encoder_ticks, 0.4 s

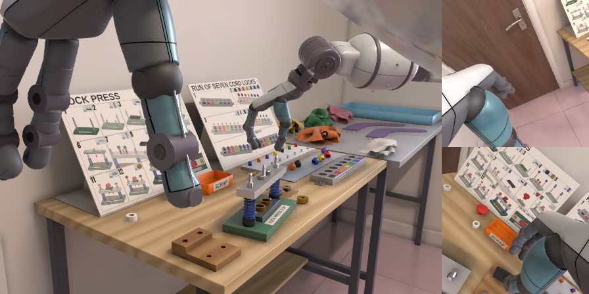R joints 139 68 -96 111 71 -66 45, 771 -347 141, 0 0 -100, 100 4 -1, 40, tips 21 28 154, 34 88 155, 9 89 155. L joints 132 85 -62 123 86 -88 37, 598 428 306, 0 0 -100, -100 0 0, 119, tips 22 14 152, 30 -130 154, 6 -130 154. Torso joints 268. Base. Camera 396 625 387, 45 -86 -24, -88 -47 2
3625,2825,956,3308,2854,1300,2557,40,21,28,154,34,88,155,9,89,155,3546,3016,1341,3442,3022,1047,2468,119,22,14,152,30,-130,154,6,-130,154,268,0,0,2048

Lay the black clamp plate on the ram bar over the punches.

3561,2844,938,3274,2819,1387,2521,40,21,28,154,34,88,155,9,89,155,3546,3017,1341,3442,3022,1047,2468,119,22,14,152,30,-130,154,6,-130,154,268,0,0,2048
